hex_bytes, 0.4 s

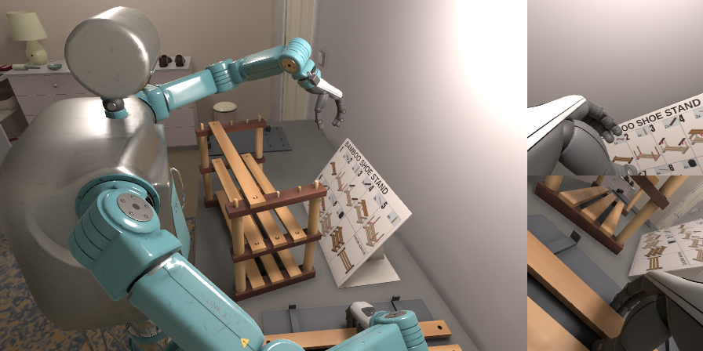R 231 741 406, 0 100 0, -9 0 100, 44, tips 16 18 125, 21 76 125, 4 76 126. L 195 370 834, 7 99 -15, -88 -1 -47, 44, tips 15 -17 124, 22 -76 126, 4 -76 125. Base. Camera 767, 0 55 83, 100 0 0

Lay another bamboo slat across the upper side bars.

80080080080E818800AD480083A8007FF7968048007F08018008008008008008008207FE8128008007EE8018007EA800800800800
